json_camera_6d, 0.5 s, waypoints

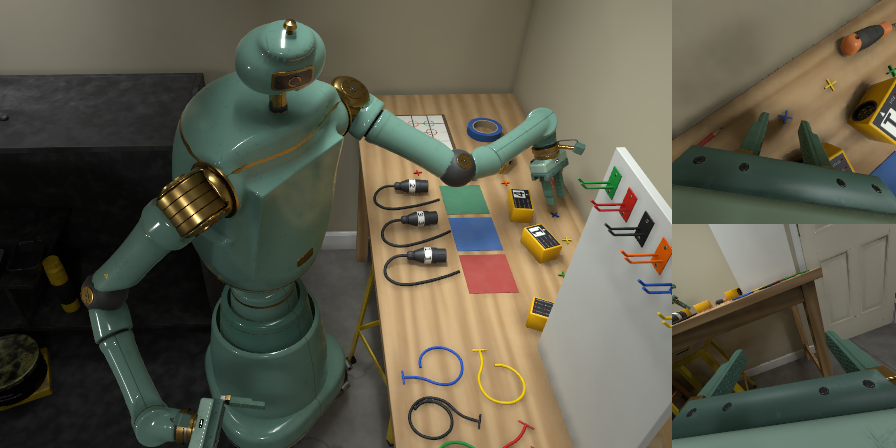R -166 428 1147, 99 11 -1, -8 74 -67, 110. L 600 -73 1537, 32 89 33, -72 45 -53, 42. Base. Camera 1817, 1 -75 -66
{"right": {"position": [-0.166, 0.428, 1.147], "rotation": [0.068, -0.664, -0.744, -0.083, 0.740, -0.668], "gripper": 0.110}, "left": {"position": [0.600, -0.073, 1.537], "rotation": [0.618, 0.073, -0.783, -0.720, 0.454, -0.526], "gripper": 0.042}, "base": [0.000, 0.000, 0.000]}

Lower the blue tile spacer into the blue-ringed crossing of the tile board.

{"right": {"position": [-0.166, 0.428, 1.147], "rotation": [0.070, -0.665, -0.744, -0.084, 0.739, -0.669], "gripper": 0.110}, "left": {"position": [0.608, -0.046, 1.542], "rotation": [0.620, 0.066, -0.782, -0.713, 0.462, -0.527], "gripper": 0.042}, "base": [0.000, 0.000, 0.000]}
